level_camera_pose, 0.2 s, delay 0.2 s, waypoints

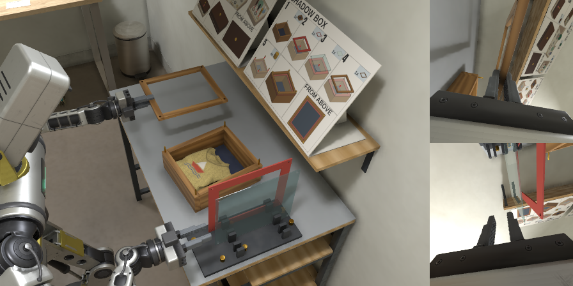R -25 945 581, 91 0 41, -41 0 91, 24. L -234 969 1163, 92 0 40, 0 -100 0, 11. Base. Camera 1945, 0 72 70, 100 0 0
R494736395591500541459500591024 L441742541592500540500400500011 B500500500

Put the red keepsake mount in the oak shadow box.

R491745408591500541459500591024 L441742540591500541500400500000
